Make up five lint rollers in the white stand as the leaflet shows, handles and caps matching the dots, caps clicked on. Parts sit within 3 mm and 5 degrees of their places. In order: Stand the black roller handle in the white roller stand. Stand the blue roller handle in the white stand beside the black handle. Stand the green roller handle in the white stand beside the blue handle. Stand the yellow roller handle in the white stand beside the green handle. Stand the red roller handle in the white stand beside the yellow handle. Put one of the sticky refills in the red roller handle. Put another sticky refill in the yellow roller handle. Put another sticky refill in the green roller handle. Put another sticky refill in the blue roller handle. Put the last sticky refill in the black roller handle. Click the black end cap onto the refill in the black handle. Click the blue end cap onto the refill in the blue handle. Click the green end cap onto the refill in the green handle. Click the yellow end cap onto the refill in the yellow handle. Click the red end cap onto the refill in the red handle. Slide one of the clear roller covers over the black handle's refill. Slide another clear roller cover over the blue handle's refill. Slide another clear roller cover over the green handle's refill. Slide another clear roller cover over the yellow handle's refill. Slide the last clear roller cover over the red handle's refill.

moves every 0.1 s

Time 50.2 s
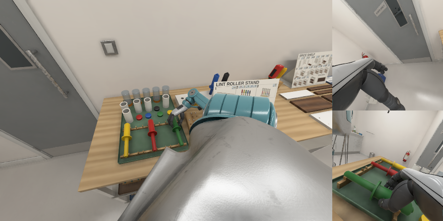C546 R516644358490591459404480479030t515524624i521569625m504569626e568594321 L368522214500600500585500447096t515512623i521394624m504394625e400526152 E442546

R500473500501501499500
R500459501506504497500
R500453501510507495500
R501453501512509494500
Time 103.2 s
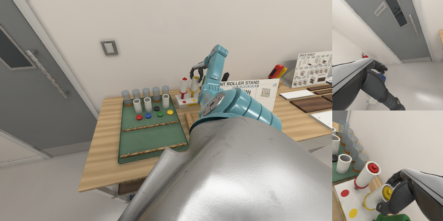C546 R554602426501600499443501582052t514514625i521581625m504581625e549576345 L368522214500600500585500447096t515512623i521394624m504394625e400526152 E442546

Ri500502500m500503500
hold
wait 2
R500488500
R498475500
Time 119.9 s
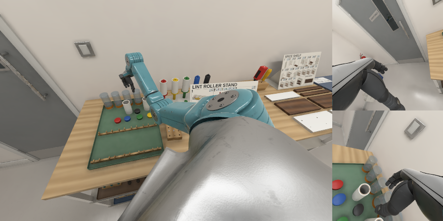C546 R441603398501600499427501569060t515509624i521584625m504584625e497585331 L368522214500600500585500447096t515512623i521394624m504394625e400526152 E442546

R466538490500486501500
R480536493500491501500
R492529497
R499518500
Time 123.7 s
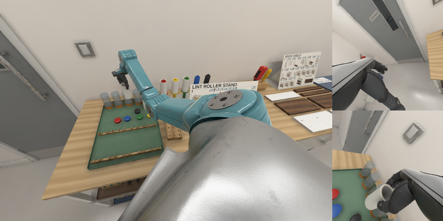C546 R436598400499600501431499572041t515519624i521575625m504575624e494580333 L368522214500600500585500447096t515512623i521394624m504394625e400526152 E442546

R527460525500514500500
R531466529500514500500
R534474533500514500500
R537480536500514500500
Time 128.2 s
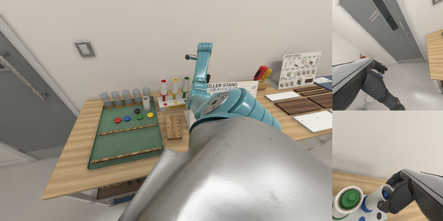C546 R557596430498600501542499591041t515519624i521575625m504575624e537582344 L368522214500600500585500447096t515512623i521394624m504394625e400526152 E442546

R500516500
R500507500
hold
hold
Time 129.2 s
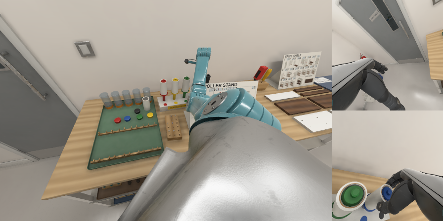C546 R557601430498600502542499591046t515516624i521577625m504577625e536584343 L368522214500600500585500447096t515512623i521394624m504394625e400526152 E442546

R500501500t500498500i500503500m500503500
Rt500493500i500507500m500506500
Rt500494500i500506500m500504500
Rt500496500i500503500m500503500
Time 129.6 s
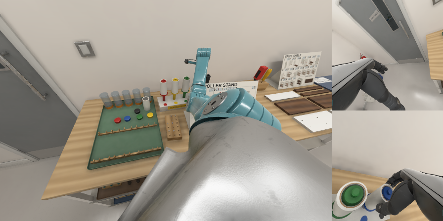C546 R557602430498600501542499591057t515511624i521583625m504582625e536584342 L368522214500600500585500447096t515512623i521394624m504394625e400526152 E442546

Rt500499500
hold
hold
R500488500
R499474500
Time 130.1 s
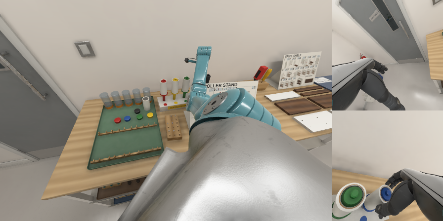C546 R557598430498600502542499591058t515510624i521584625m504583625e536584343 L368522214500600500585500447096t515512623i521394624m504394625e400526152 E442546

R491463500500497500500
R481459501500494500500
R467466502500488500500
R456478503500484500500
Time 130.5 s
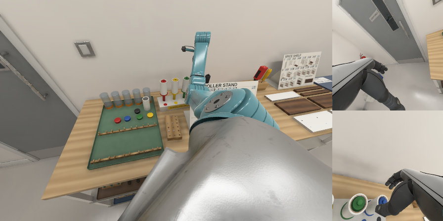C546 R549584430498600502534499594058t515510624i521584625m504583625e535577347 L368522214500600500585500447096t515512623i521394624m504394625e400526152 E442546

R448490504499482500500
R446496503499482500500
R446500502500481501500
R447501499501481501500m500501500
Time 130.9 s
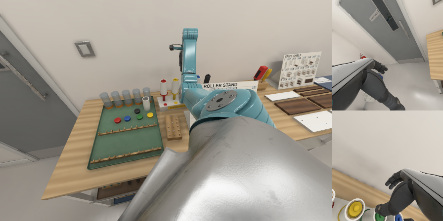C546 R524582431498600500504500600058t515510624i521584625m504583625e527575348 L368522214500600500585500447096t515512623i521394624m504394625e400526152 E442546

R447502495500481500500
R447502492500482500500
R448502488500482500500
R449502484500482500500i500501500
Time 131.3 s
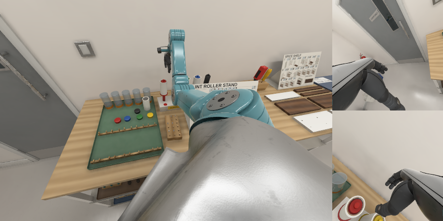C546 R501582427499600500477500597059t515510624i521584625m504584625e519576347 L368522214500600500585500447096t515512623i521394624m504394625e400526152 E442546

R451502479500481501500
R452502476500481501500
R454504473500482500500
R456508472500482500500t500499500
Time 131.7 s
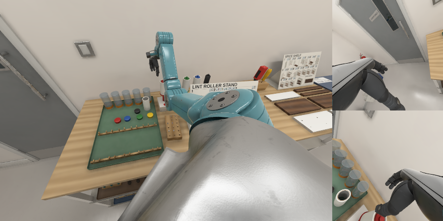C546 R481584416499600501452499587059t515510624i521584625m504584625e512579343 L368522214500600500585500447096t515512623i521394624m504394625e400526152 E442546

R460519474499481500500
R464529476499481500500
R471538481500482500500
R478545486500482500500m500501500e499518484
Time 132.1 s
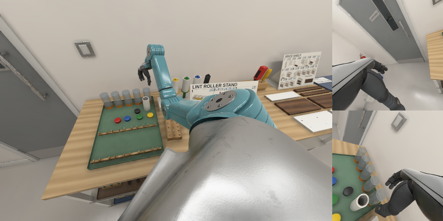C546 R467597407500600500430500571060t515509624i521584625m504584625e509586337 L368522214500600500585500447096t515512623i521394624m504394625e400526152 E442546

R486550491500484500500
R492549494500487500500
R497541497500492500500
R499529499500496501500
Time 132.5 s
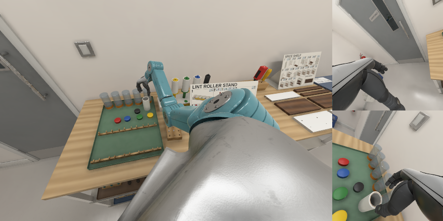C546 R464616405500600500419500558060t515509624i521584625m504585625e511592332 L368522214500600500585500447096t515512623i521394624m504394625e400526152 E442546

R500515500
R500505500
hold
hold
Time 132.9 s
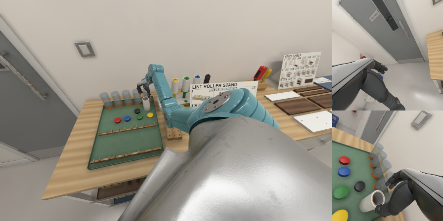C546 R464618405500600500418500558060t515509624i521584625m504585625e511593331 L368522214500600500585500447096t515512623i521394624m504394625e400526152 E442546

R500508500
R500516500500500499500
R501522499
R501523500
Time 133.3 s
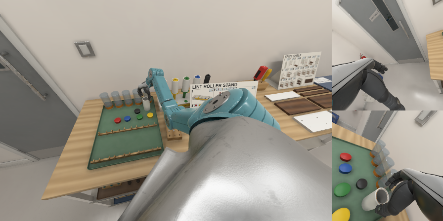C546 R464624405500600500418500558060t515509624i521584625m504585625e512594330 L368522214500600500585500447096t515512623i521394624m504394625e400526152 E442546

R500520500
R500514500
R500507500
R500503500
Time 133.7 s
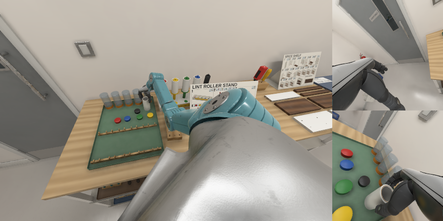C546 R464631405500600500418500558060t515509624i521584625m504585625e513595329 L368522214500600500585500447096t515512623i521394624m504394625e400526152 E442546

hold
Rt500503500i500497500m500497500
Rt500509500i500492500m500492500
Rt500512500i500488500m500488500
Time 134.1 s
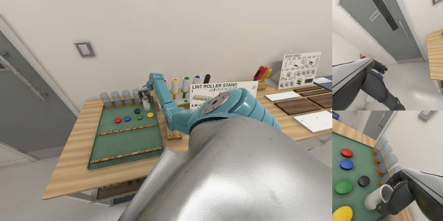C546 R464631405500600500418500558055t515512624i521581625m504582625e513595329 L368522214500600500585500447096t515512623i521394624m504394625e400526152 E442546

Rt500501500i500499500m500499500
Rt501506500i500497500m500499500
Rt501516497i499491498m500498499
Rt502526494i499484497m500492498
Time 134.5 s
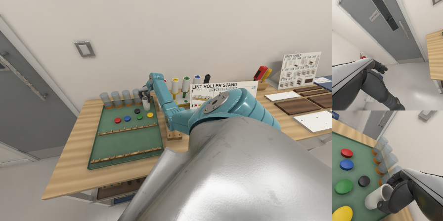C546 R464631405500600500418500558043t515519624i521577625m504577625e513595329 L368522214500600500585500447096t515512623i521394624m504394625e400526152 E442546

Ri499483496
Rt502525494i499480496m500490498
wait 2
Rm501492498
hold
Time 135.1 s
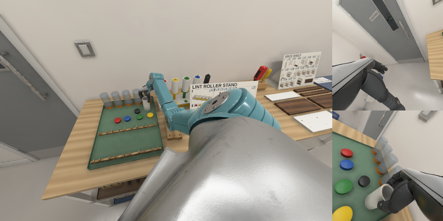C546 R464631405500600500418500558041t515519624i521576625m504575625e513595329 L368522214500600500585500447096t515512623i521394624m504394625e400526152 E442546

R500497500
R500486500
R500473500500501500500
R501458501500504500500
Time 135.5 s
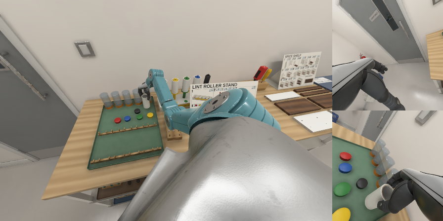C546 R464623405500600500419500559041t515519624i521576625m504575625e512595330 L368522214500600500585500447096t515512623i521394624m504394625e400526152 E442546

R502448501500508500500e490489507
R503444502500513500500e487487508
R505444503499516500500e487484510
R508445506499517500500e488480513
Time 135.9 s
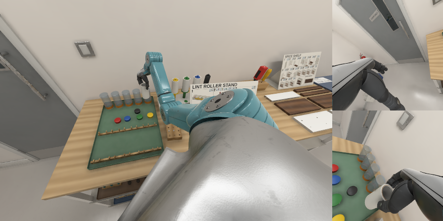C546 R466599406500600500432500574041t515519624i521576625m504575625e508589333 L368522214500600500585500447096t515512623i521394624m504394625e400526152 E442546

R511445507500517500500
R516447510500517499500
R521449512500517499500
R527455516500517500500
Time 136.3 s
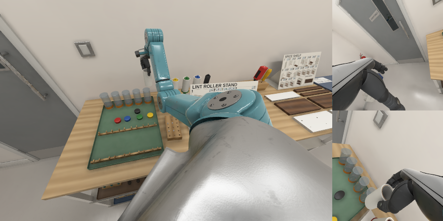C546 R473577410500600500453500588041t515519624i521576625m504575625e505579340 L368522214500600500585500447096t515512623i521394624m504394625e400526152 E442546

R533462520500517500500
R540473524500517500500
R545483527500517500500
R548492527500517500500
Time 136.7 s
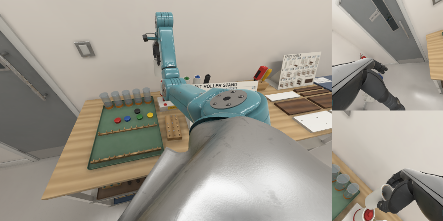C546 R491567421500600499477501597041t515519624i521576625m504575625e509569347 L368522214500600500585500447096t515512623i521394624m504394625e400526152 E442546

R549497526500517499500
R551499523501517499500
R552499521501517500500
R554499518501517500500
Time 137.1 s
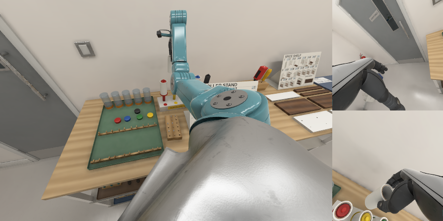C546 R513567430500600499502501600041t515519624i521576625m504575625e518564352 L368522214500600500585500447096t515512623i521394624m504394625e400526152 E442546

R554499515500517500500
R555500511500517499500
R556499508500517499500
R556499505501517499500
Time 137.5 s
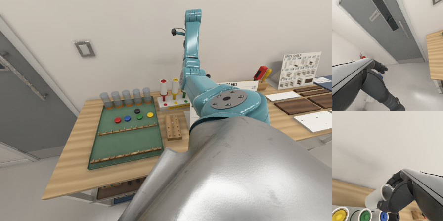C546 R536566435500600499527501596041t515519624i521576625m504575625e528561354 L368522214500600500585500447096t515512623i521394624m504394625e400526152 E442546

R556499502501517500500
R556499500500517500500
R556500499500517499500
R555501499500515499500
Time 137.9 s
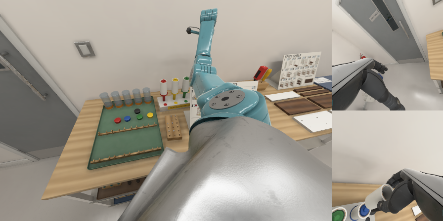C546 R560566435500600499550501587041t515519624i521576625m504575625e538558355 L368522214500600500585500447096t515512623i521394624m504394625e400526152 E442546

R553503499500512500500
R542506499500507500500
R527509500500503499500
R512506500
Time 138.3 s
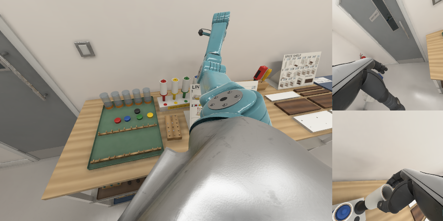C546 R575569435500600499557501582041t515519624i521576625m504575625e545555354 L368522214500600500585500447096t515512623i521394624m504394625e399526152 E442546

R504502500
hold
hold
R500509499501500500500
R500518498502500500500
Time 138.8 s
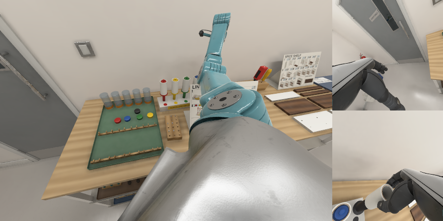C546 R576571435500600500557500582041t515519624i521576625m504575625e546557354 L368522214500600500585500447096t515512623i521394624m504394625e400526152 E442546

R500520498
R500518499
R500520500
R500524500
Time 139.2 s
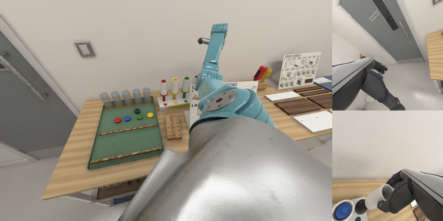C546 R577579434500600501557499582041t515519624i521576625m504575625e545564352 L368522214500600500585500447096t515512623i521394624m504394625e400526152 E442546

R500533500
R500538500
R500538500
R500533500
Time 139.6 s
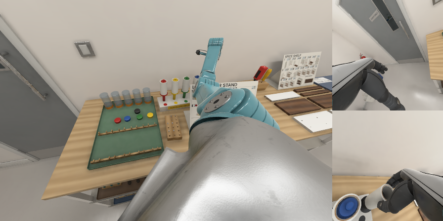C546 R577592434500600501557499582041t515519624i521576625m504575625e543572349 L368522214500600500585500447096t515512623i521394624m504394625e400526152 E442546

R500524500
R500516500
R500508500
hold
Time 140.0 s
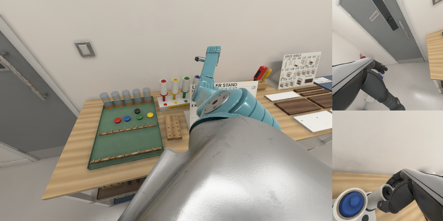C546 R577602434500600501557499582041t515519624i521576625m504575625e543575348 L368522214500600500585500447096t515512623i521394624m504394625e400526152 E442546

hold
R500501500500500501500t500513498i500491499m500496500
Rt500501500i500499500m500499500
Rt500499500i500501500m500501500
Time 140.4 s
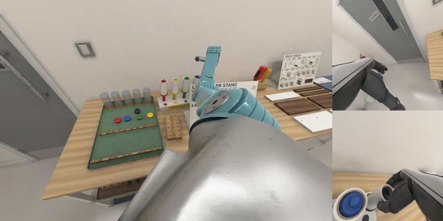C546 R577602434499600501557500582044t514517625i521577626m504576625e543575348 L368522214500600500585500447096t515512623i521394624m504394625e400526152 E442546

Rt500499500i500502500m500502500
Rt500499500i500502500m500502500
Rt500498500i500502500m500503500
Rt501492500i500507500m500507500
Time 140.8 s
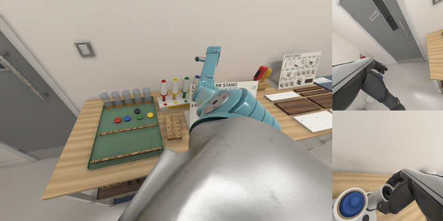C546 R577602434499600501557500582049t514515625i521579625m504579625e543575348 L368522214500600500585500447096t515512623i521394624m504394625e400526152 E442546

Rt501494500i500506500m500506500
R500499500i500503500m500503500
Rt500499500
Ri500499500
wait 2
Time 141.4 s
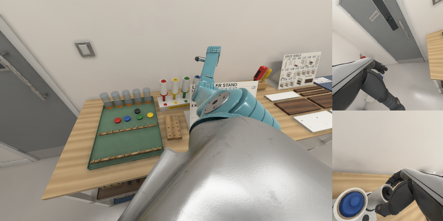C546 R577602434499600501557500582059t515510625i521584626m504583625e543575348 L368522214500600500585500447096t515512623i521394624m504394625e400526152 E442546

R500487500
R498474501
R488465503
R475464505500499500500
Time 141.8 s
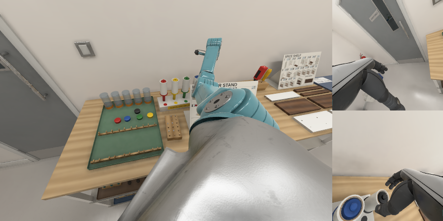C546 R575593435499600501558499582059t515510625i521584626m504583625e542571350 L368522214500600500585500447096t515512623i521394624m504394625e400526152 E442546

R461473507500497500500
R452485509500495500500t500501500
R447496510500494500500
R446501511500495500500
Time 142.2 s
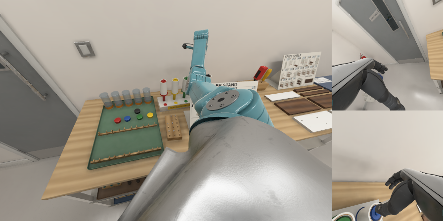C546 R556585438500600501552499585058t515510625i521584626m504583625e534567352 L368522214500600500585500447096t515512623i521394624m504394625e400526152 E442546

R446504511500495500500
R446505510500494501500
R446507508500494501500i500499500
R446508506500495500500
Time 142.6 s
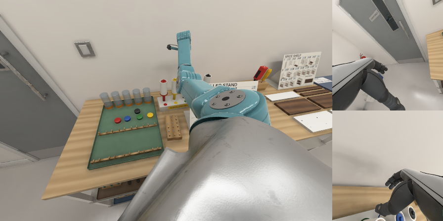C546 R530587443500600501545500589058t515510625i521583626m504583625e524565352 L368522214500600500585500447096t515512623i521394624m504394625e400526152 E442546

R446508502500495500500
R447508498500494500500
R447509493500494501500
R447509489500495501500
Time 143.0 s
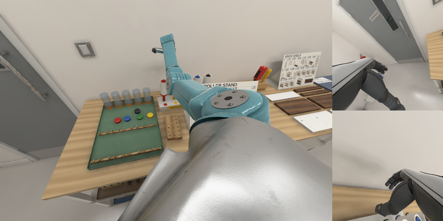C546 R507591441500600500537500593057t515510625i521583626m504583625e514564351 L368522214500600500585500447096t515512623i521394624m504394625e400526152 E442546

R449508485500495500500t500501500m500499500
R450508481500494500500
R452508476500494500500
R454509472500495500500
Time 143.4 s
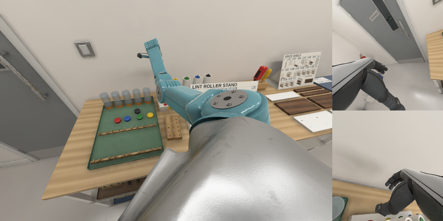C546 R486594432500600501530499595056t515511625i521583626m504582625e504570345 L368522214500600500585500447096t515512623i521394624m504394625e400526152 E442546

R457508468500495500500
R459509465500494500500
R460510464499494500500i500499500
R461511464499495500500
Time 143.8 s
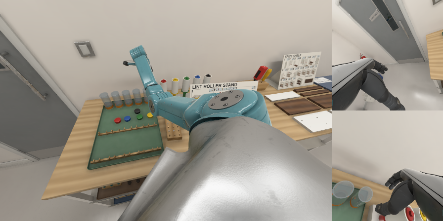C546 R468598417500600501522499598056t515511625i521582626m504582625e496579335 L368522214500600500585500447096t515512623i521394624m504394625e400526152 E442546

R462514464499495500500
R463519465500495500500e492518479
R466525467500495500500e501518484
R469532470499495500500e507517488
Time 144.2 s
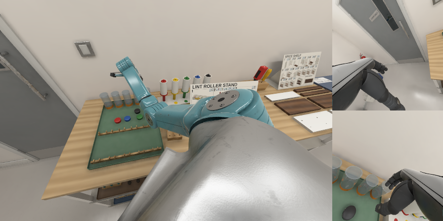C546 R453607403500600501515499599056t515511625i521582626m504582625e493586327 L368522214500600500585500447096t515512623i521394624m504394625e400526152 E442546

R475540476499495500500e511516492
R482547483500496500500e512515493
R490551490500497501500e510513492
R495551495e506510492
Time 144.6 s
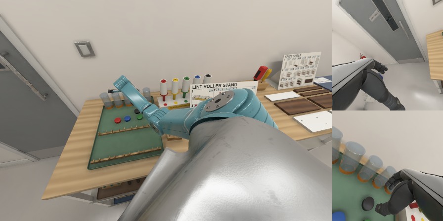C546 R446627396500600501509499600056t515511625i521582626m504582625e497592323 L368523214500600500585500447096t515512623i521394624m504394625e400526152 E442546

R498542498e503507495
R500530500
R501515501
R501505500500500500500
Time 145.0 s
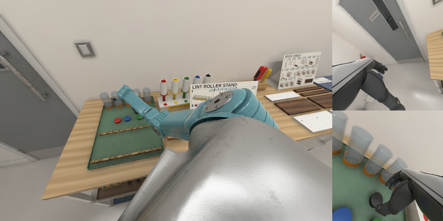C546 R446638396500600501509499600056t515511625i521582626m504582625e498594321 L368522214500600500585500447096t515512623i521394624m504394625e400526152 E442546

hold
hold
R500507500
R500515500
R500520499
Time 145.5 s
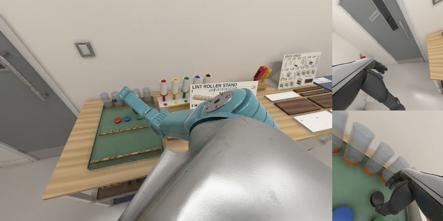C546 R446641396500600500509500600056t515511625i521582626m504582625e498594321 L368522214500600500585500447096t515512623i521394624m504394625e400526152 E442546

R500522499
R500519499
R500514500
hold
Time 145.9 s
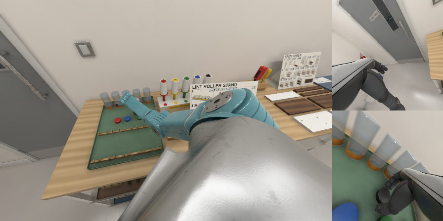C546 R446648396500600501509499600056t515511625i521582626m504582625e498594321 L368522214500600500585500447096t515512623i521394624m504394625e400526152 E442546

R500502500
hold
Rt500505500i500494500m500494500
Rt500511500i500489500m500489500
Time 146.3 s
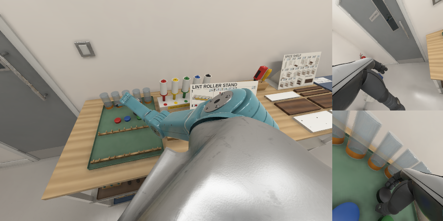C546 R446649396500600501509499600051t515513625i521579626m504579625e498594321 L368522214500600500585500447096t515512623i521394624m504394625e400526152 E442546

Rt500512500i500488500m500488500
Rt500511500m500489500
Rt500499500i500499500m501500500
Rt501512497i500492498m501498498
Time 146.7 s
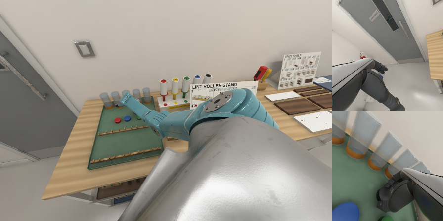C546 R446649396500600501509499600038t515518625i521572626m504572626e498594321 L368522214500600500585500447096t515512623i521394624m504394625e400526152 E442546

Rt502525493i499484495m500494497
Rt503534488i499478493m500489496
Rt503532489
Rt503532490i499476493m501488497
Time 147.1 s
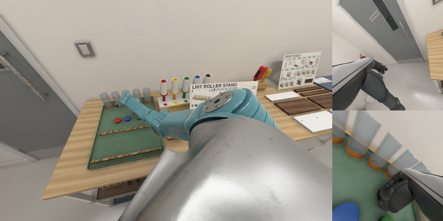C546 R446649396500600501509499600034t515522624i521571625m504571625e498594321 L368522214500600500585500447096t515512623i521394624m504394625e400526152 E442546

hold
hold
hold
R500487500
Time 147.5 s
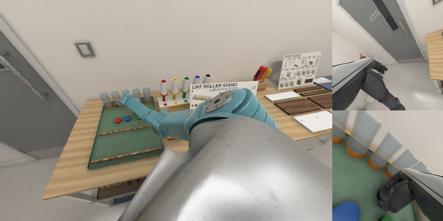C546 R446649396500600501509499600034t515522624i521570625m504571625e498594321 L368522214500600500585500447096t515512623i521394624m504394625e400526152 E442546

R500473500
R500460501e504499506
R501451502
R505447505
